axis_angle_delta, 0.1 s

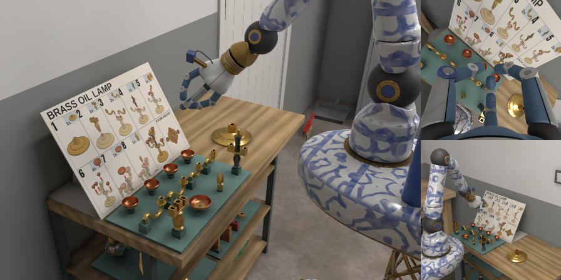R 495 188 262, 65 26 -71, 37 -93 -1, 19, tips 0 -21 144, 13 8 143, -13 8 142. Base. Camera -131 945 712, 51 -70 -49, -80 -59 1

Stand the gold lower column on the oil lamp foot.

position: -0.8 3.6 -1.0; rotation: -0.19 0.22 0.96 9.9; gripper: 3.9; thumb: 0.0 -0.6 0.3; index: 1.1 0.6 0.4; middle: -1.1 0.6 0.4
base: 0.0 0.0 0.0
